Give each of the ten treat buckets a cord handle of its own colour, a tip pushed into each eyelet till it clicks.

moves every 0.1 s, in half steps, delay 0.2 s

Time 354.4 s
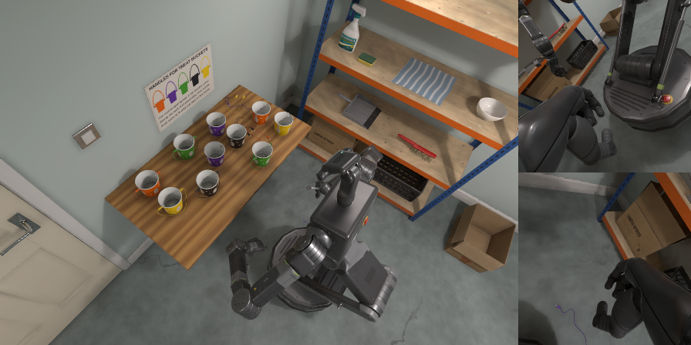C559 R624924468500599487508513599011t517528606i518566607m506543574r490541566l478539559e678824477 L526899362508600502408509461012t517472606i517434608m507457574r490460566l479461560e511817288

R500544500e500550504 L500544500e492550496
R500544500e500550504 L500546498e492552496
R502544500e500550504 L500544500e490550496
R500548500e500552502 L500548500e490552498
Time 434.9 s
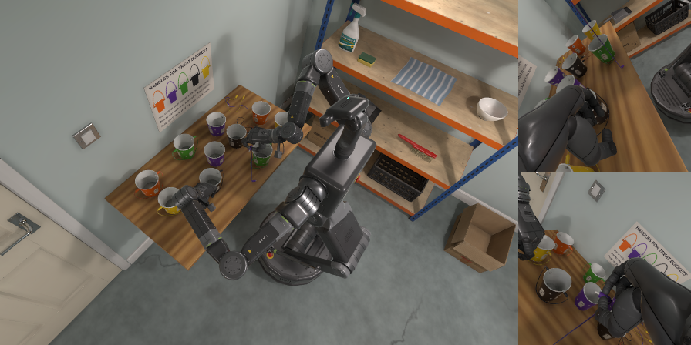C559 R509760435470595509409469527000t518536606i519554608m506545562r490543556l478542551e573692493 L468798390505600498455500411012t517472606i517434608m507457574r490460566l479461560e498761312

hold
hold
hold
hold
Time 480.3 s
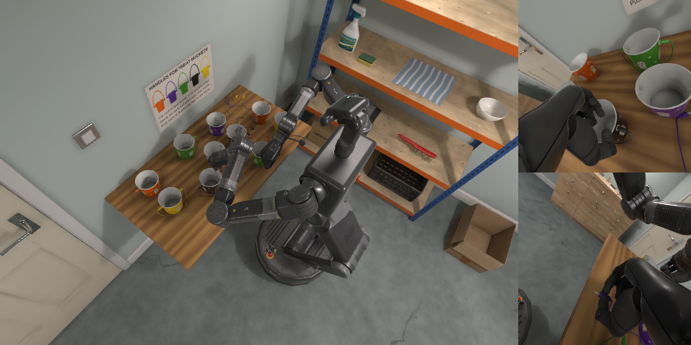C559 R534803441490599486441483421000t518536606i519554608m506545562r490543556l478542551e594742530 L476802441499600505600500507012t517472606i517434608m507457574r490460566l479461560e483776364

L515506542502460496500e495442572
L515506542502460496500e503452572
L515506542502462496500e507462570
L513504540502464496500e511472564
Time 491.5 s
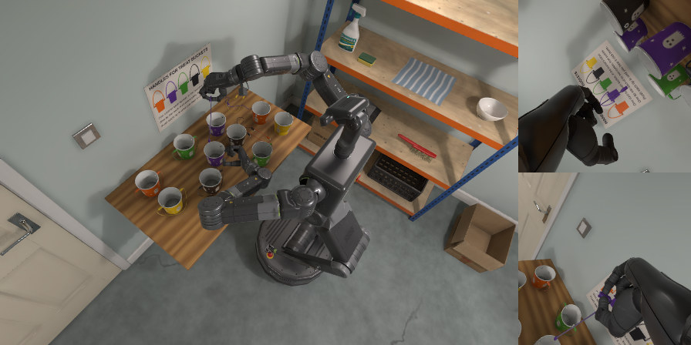C559 R468714459469595501405469503000t518536606i519554608m506545562r490543556l478542551e571699498 L479779439401500512488500401022t516479606i517427608m507457574r490460566l479461560e477749355

hold
hold
hold
hold
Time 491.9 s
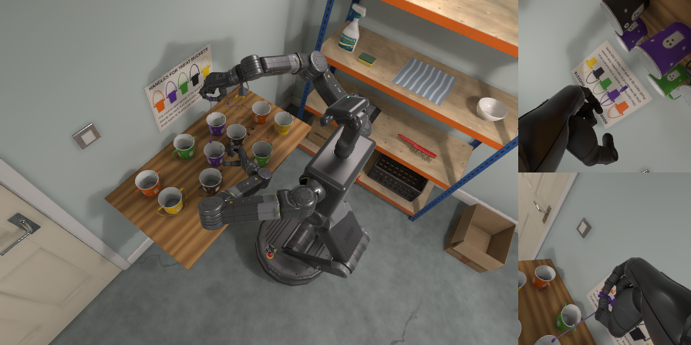C559 R468714459469595501405469503000t518536606i519554608m506545562r490543556l478542551e571699498 L479779439401500512488500401022t516479606i517427608m507457574r490460566l479461560e477749355

hold
hold
hold
hold
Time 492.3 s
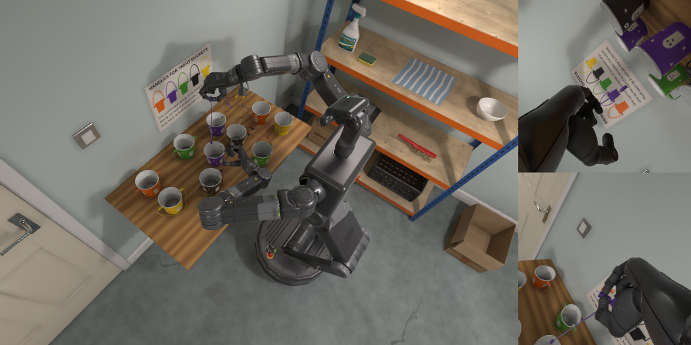C559 R468714459469595501405469503000t518536606i519554608m506545562r490543556l478542551e571699498 L479779439401500512488500401022t516479606i517427608m507457574r490460566l479461560e477749355

hold
hold
hold
hold
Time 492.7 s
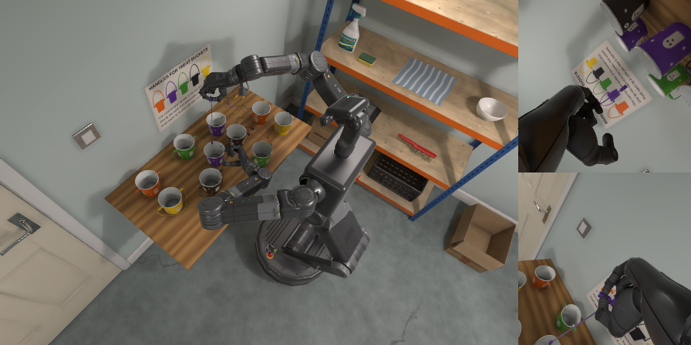C559 R468714459469595501405469503000t518536606i519554608m506545562r490543556l478542551e571699498 L479779439401500512488500401022t516479606i517427608m507457574r490460566l479461560e477749355

hold
hold
hold
hold
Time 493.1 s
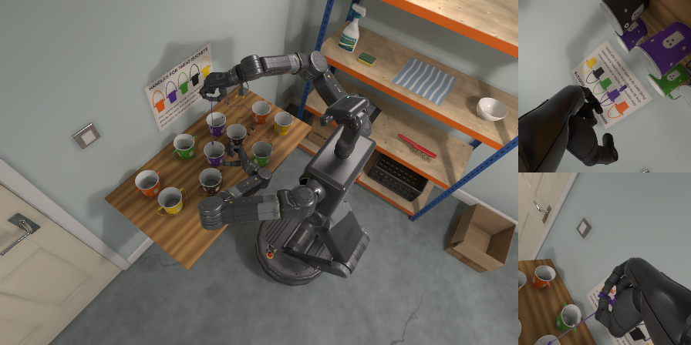C559 R468714459469595501405469503000t518536606i519554608m506545562r490543556l478542551e571699498 L479779439401500512488500401022t516479606i517427608m507457574r490460566l479461560e477749355

hold
hold
hold
hold
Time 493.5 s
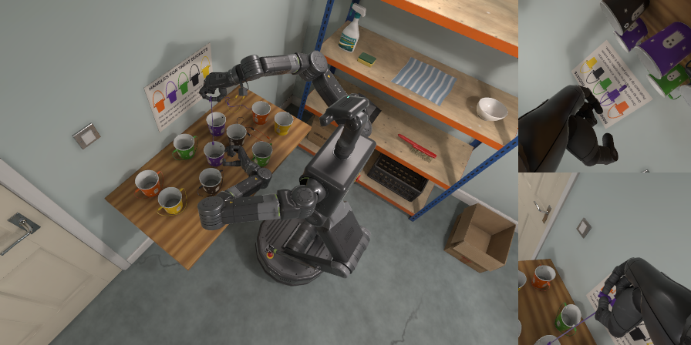C559 R468714459469595501405469503000t518536606i519554608m506545562r490543556l478542551e571699498 L479779439401500512488500401022t516479606i517427608m507457574r490460566l479461560e477749355

hold
hold
hold
hold
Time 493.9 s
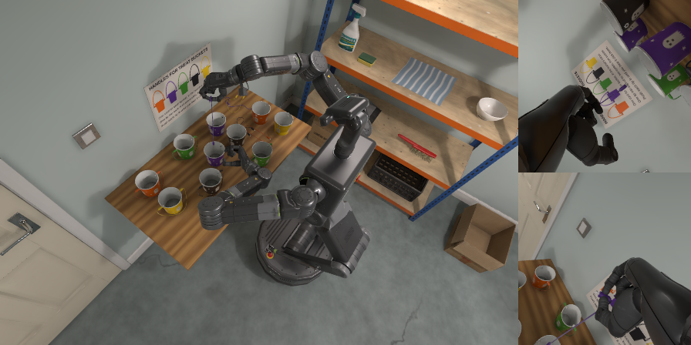C559 R468714459469595501405469503000t518536606i519554608m506545562r490543556l478542551e571699498 L479779439401500512488500401022t516479606i517427608m507457574r490460566l479461560e477749355

hold
L502498506
L502500514
L504502526e497500530
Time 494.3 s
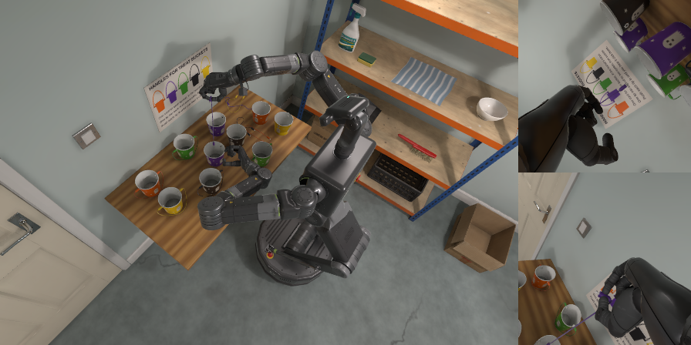C559 R468714459469595501405469503000t518536606i519554608m506545562r490543556l478542551e571699498 L479779439401500512488500401022t516479606i517427608m507457574r490460566l479461560e477749355

Rt503514493 L505502536e497502540
Re504494498 L505502546e497502548
L503504552e499504552
L503506554e501506552
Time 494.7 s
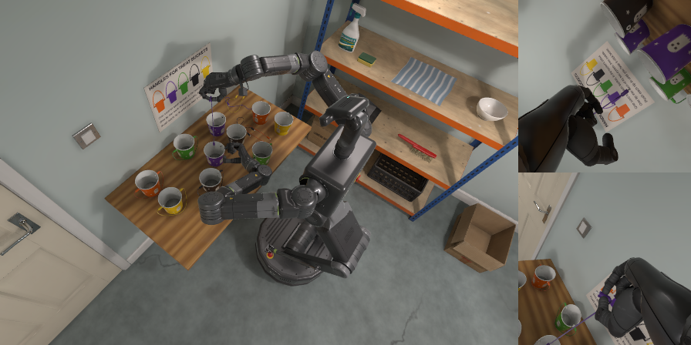C559 R468714459469595501405469503000t518536606i519554608m506545562r490543556l478542551e571699498 L479780444401500512488500401022t516479606i517427608m507457574r490460566l479461560e477749360

L503504552e503506548
L499504548e503504540
L495502542e503502532
L489502534e502500522
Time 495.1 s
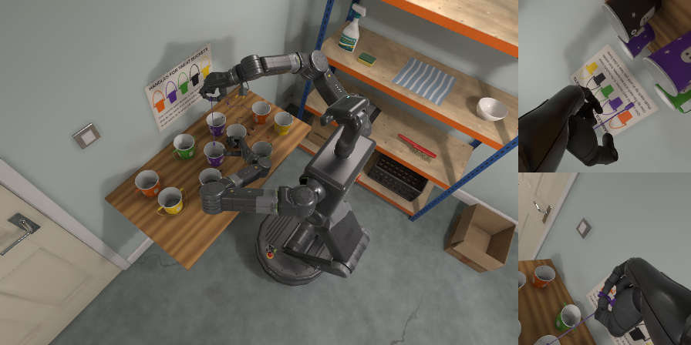C559 R468714459469595501405469503000t519536606i519554608m506545562r490543556l478542551e571698497 L479781455401500512488500401022t516479606i517427608m507457574r490460566l479461560e477750370

L486498526
L484498520
L486498516
R504498500 L490498510
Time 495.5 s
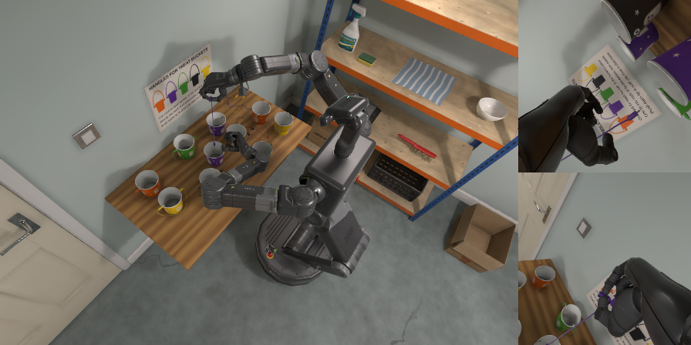C559 R468714459469595501405469503000t519536606i519554608m506545562r490543556l478542551e571698497 L476782461401500511489500401022t516479606i517427608m507457574r490460566l479461560e477751375

L494498506
hold
hold
hold
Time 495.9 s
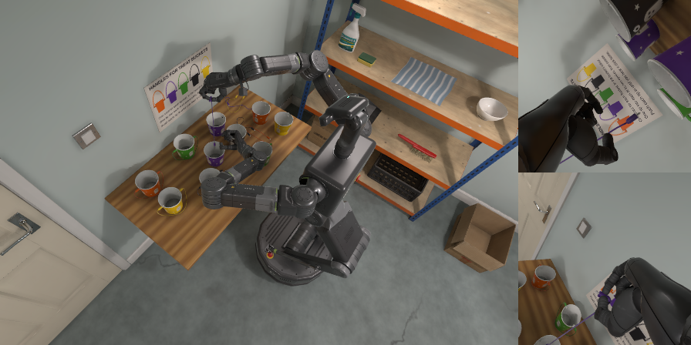C559 R468714459469595501405469503000t519536606i519554608m506545562r490543556l478542551e571698497 L474782463401500512488500401022t516479606i517427608m507457574r490460566l479461560e477750375

hold
hold
hold
L498496500t501495500i501505500
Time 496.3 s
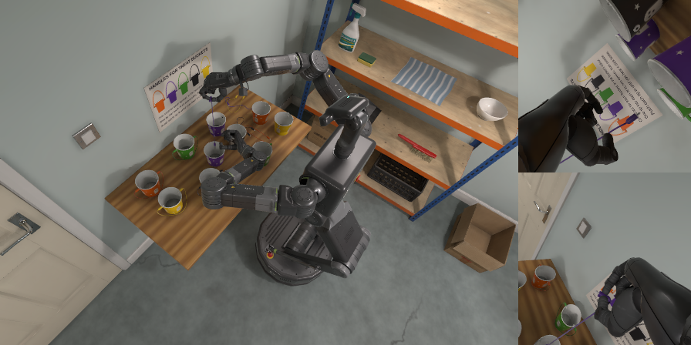C559 R468714459469595501405469503000t519536606i519554608m506545562r490543556l478542551e571698497 L474782463401500512488500401022t516479606i517427608m507457574r490460566l479461560e477750375

L494496500
L490496500i501505500
L486498500
L484496500t500499500i500501500
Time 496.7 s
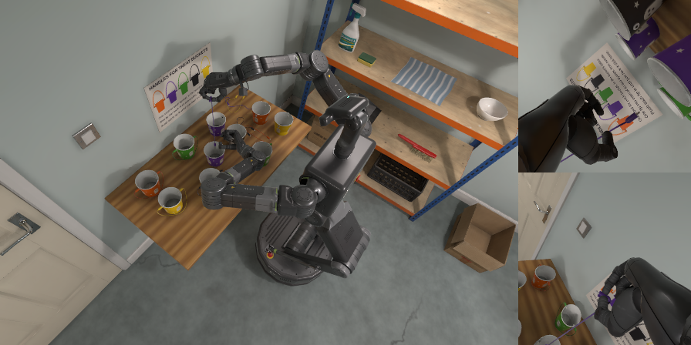C559 R468714459469595501405469503000t519536606i519554608m506545562r490543556l478542551e571698497 L473782463401500512488500401016t517475606i517432608m507457574r490460566l479461560e477750375

L484496498t500502500i500501500
L484496500t500499499i501504498m500500499r500499499l500499499
Rt501513493 L484496500t500501500i500501500m499500500r500499500l500499500
L488496500t500497499i500502499m500500499r500500499l500500499
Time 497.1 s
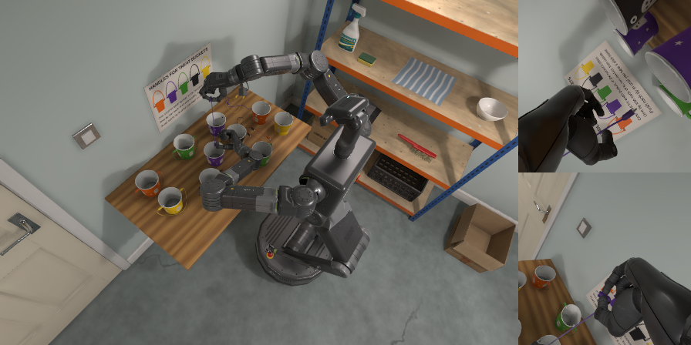C559 R468714459469595501405469503000t519536606i519554608m506545562r490543556l478542551e571698497 L469782463401500512488500401014t517474606i518434607m507457574r490460566l478461560e477749372

L492498498t500499501i499498501m500500501r500500501l501500500
hold
L500498500
hold
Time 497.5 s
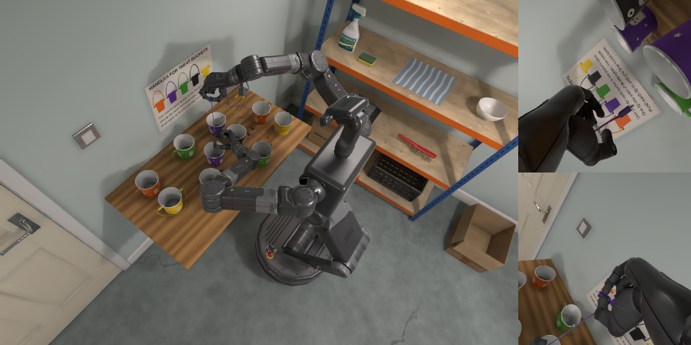C559 R468714459469595501405469503000t519536606i519554608m506545562r490543556l478542551e571698497 L466781463401500512488500401012t517472606i518435607m506457574r490460566l479461559e477749371

hold
L506496500t500495500i500505500
L506498498
L506498498i500505500e500494502
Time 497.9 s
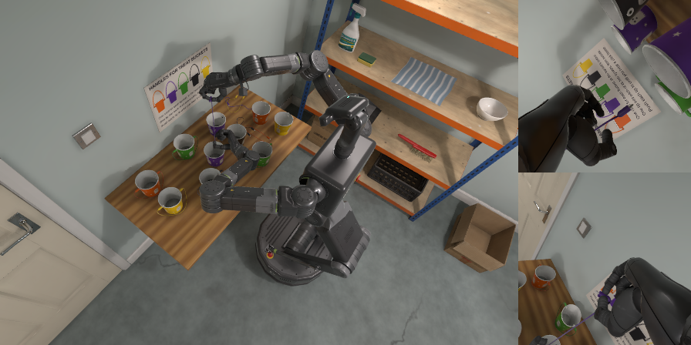C559 R468714459469595501405469503000t519536606i519554608m506545562r490543556l478542551e571698497 L466782463401500512488500401012t517472607i517434608m506457575r490460566l479461559e477749371

Li500505500
Lt500499500i500505500
Lt501498500i501505500
Lt501497500i501505500
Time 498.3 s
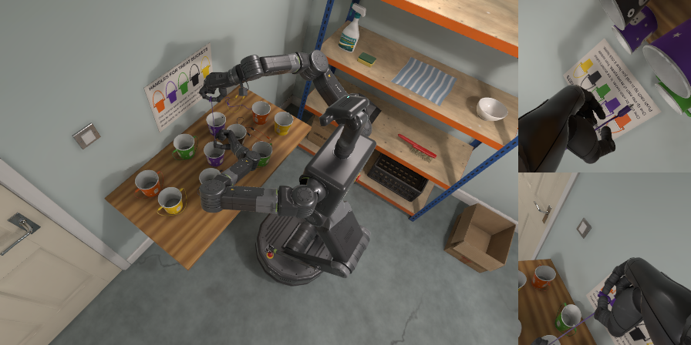C559 R468714459469595501405469503000t519536606i519554608m506545562r490543556l478542551e571698497 L467781463401500512488500401003t517467607i518441608m506457574r490460566l479461559e477748371

Lt500497500i501505500
Lt500497499i501505499
Lt499497499
Lt500497500i500503500
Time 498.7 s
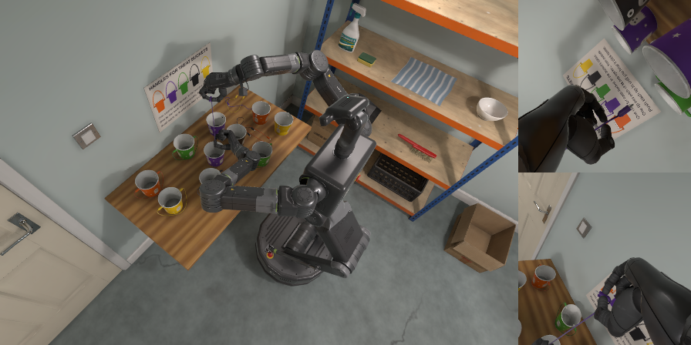C559 R468714459469595501405469503000t519536607i519554608m506545562r490543556l478542551e571698497 L467782463401500512488500401000t518464607i519447608m506457575r490460566l479461559e477748371

Lt500497500i500504499
Lt500496500i500505499
Lt500495499
Rt500513493 Lt500499499i500501499
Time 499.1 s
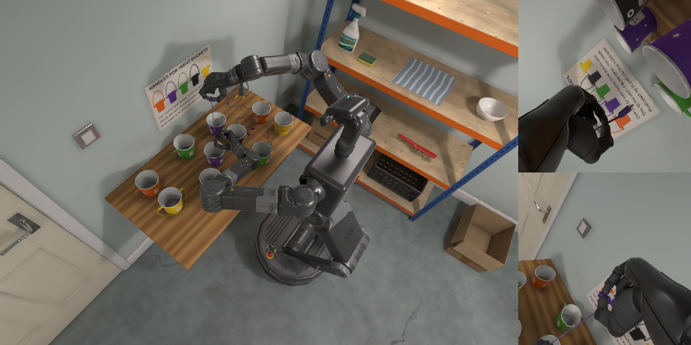C559 R468714459469595501405469503000t519536607i519554608m506545562r490543556l478542551e571698497 L467782463401500512488500401000t518462607i519449608m506457574r490460566l479461559e477748371

Lt500497498i501503497m500500499r500500499l500500499
Lm500500497r500500498
Lr500500497l500500498
Lm500500497
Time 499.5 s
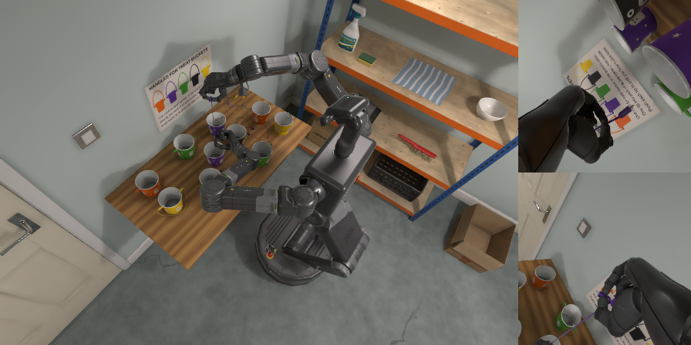C559 R468714459469595501405469503000t519536607i519554608m506545562r490543556l478542551e571698497 L467782463401500512488500401000t517462607i519449608m506457574r490460566l479461559e477748371

hold
Ll500500499
hold
Lr500499499
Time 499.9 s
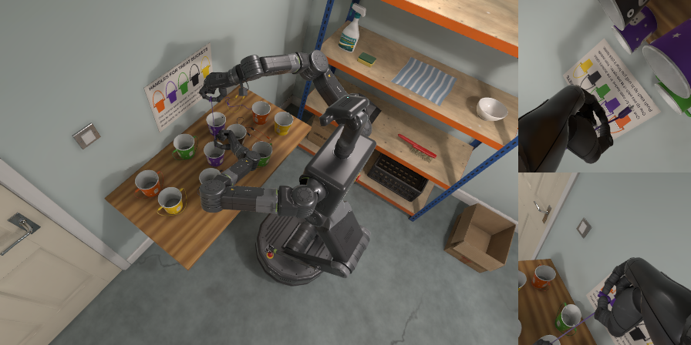C559 R468714459469595501405469503000t519536607i519554608m506545562r490543556l478542551e571698497 L467782463401500512488500401000t518462607i520449608m506456571r490460563l479461557e477748371

hold
R504496500
R504494500
R504490500
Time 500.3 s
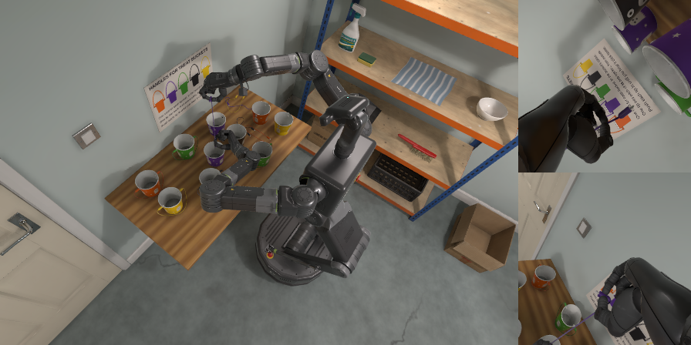C559 R468714459469595501405469503000t519536607i519554608m506545562r490543556l478542551e571698497 L467782463401500512488500401000t518462607i520449608m506456571r491459562l479461556e477748371

R504486500
R504482502
R504482502
R504480502
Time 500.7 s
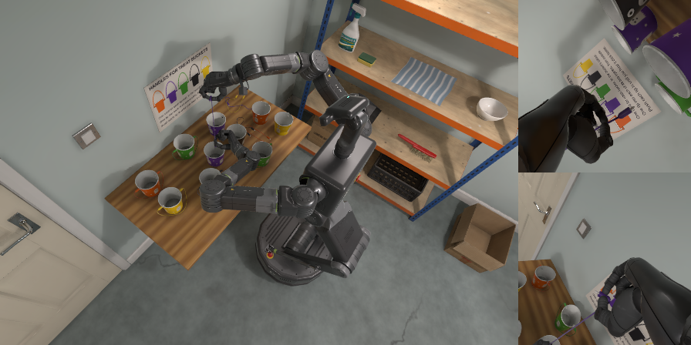C559 R468712459469595501405469503000t519536607i519554608m506545562r490543556l478542551e571698497 L467781463401500512488500401000t517462607i520449608m506456571r491459562l479461556e477748371

R504480500
R504480500
R504482500
R504486500
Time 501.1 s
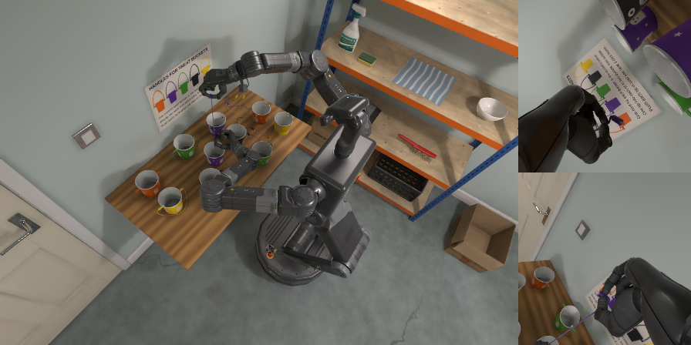C559 R468710459469595501405469503000t519536607i519554608m506545562r490543556l478542551e571697496 L467781463401500512488500401000t516462607i520450608m506456570r491459562l479461556e477748371

hold
R504494500
Li500502499
hold
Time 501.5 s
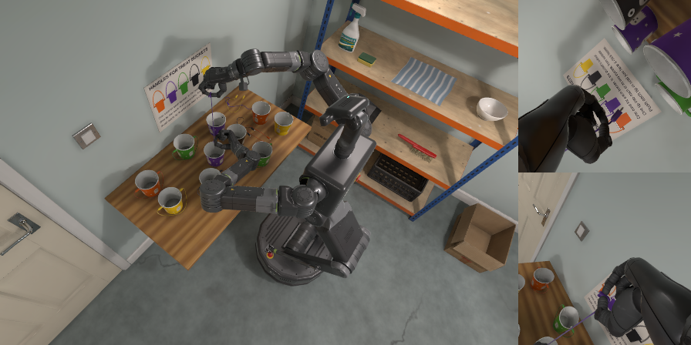C559 R468708459469595501405469503000t519536607i519554608m506545562r490543556l478542551e571696495 L467781463401500512488500401000t516461607i520450607m506457570r491459562l479461556e477748371

hold
hold
Li500501500
R504500500
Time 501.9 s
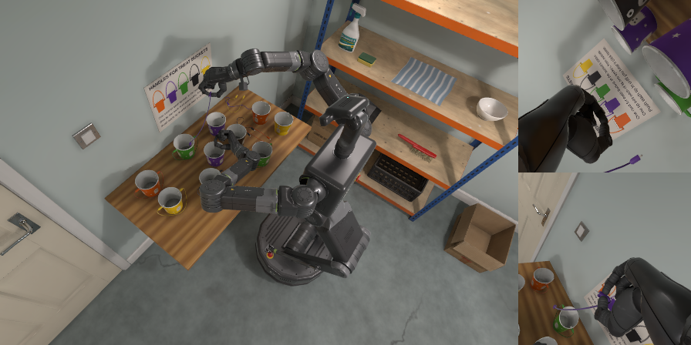C559 R468708459469595501405469503000t519536607i519554608m506545562r490543556l478542551e571696495 L467782463401500512488500401000t517461607i519450607m506457570r491459562l479461556e477748371

hold
Rt499513492i503485489 Li500501499
hold
hold
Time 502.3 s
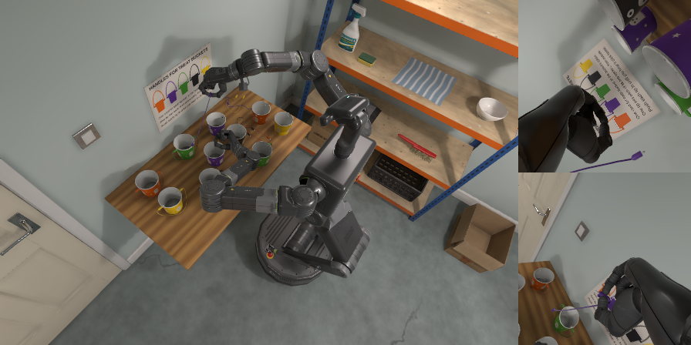C559 R468708459469595501405469503000t519536607i519554608m506545562r490543556l478542551e571696495 L467782463401500512488500401000t517461607i519450608m506457570r491459562l479461556e477748371

hold
hold
hold
hold
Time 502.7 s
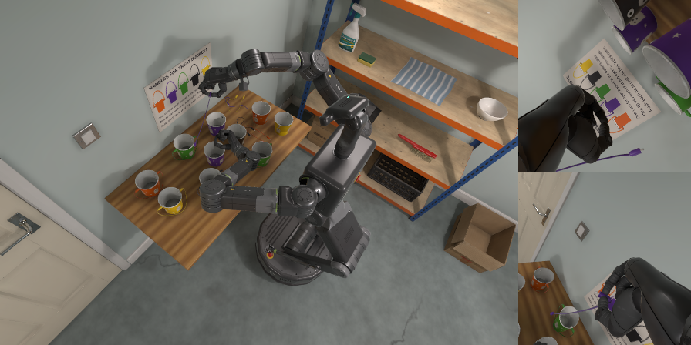C559 R468708459469595501405469503000t518536607i519554608m506545562r490543556l478542551e571696495 L467782463401500512488500401000t517461607i519450608m506457570r491459562l479461556e477748371

hold
hold
hold
hold
